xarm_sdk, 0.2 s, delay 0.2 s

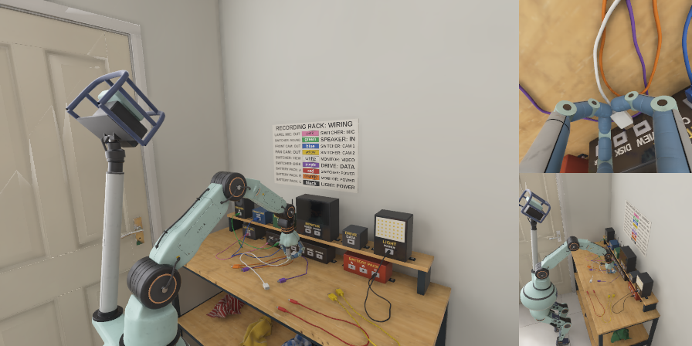R 614 -22 31, 19 -1 -98, 92 35 18, 5, tips 0 1 132, 15 8 132, -12 6 131. Base. Camera -327 -722 628, 72 68 -15, 68 -73 -5
arm.set_servo_cartesian([614.0, -21.8, 31.1, 169.8, 4.3, 110.3])
arm.set_gripper_position(30)
arm.move_thumb(0.0, 1.4, 131.8)
arm.move_index(15.2, 7.9, 132.0)
arm.move_middle(-11.8, 5.6, 131.0)
base.move(0.0, 0.0, 0.0)

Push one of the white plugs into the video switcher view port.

arm.set_servo_cartesian([637.8, -22.4, 20.0, 170.2, 4.7, 110.8])
arm.set_gripper_position(12)
arm.move_thumb(0.0, 3.7, 129.7)
arm.move_index(11.1, 6.0, 130.0)
arm.move_middle(-9.4, 4.7, 129.9)
base.move(0.0, -0.1, 0.0)
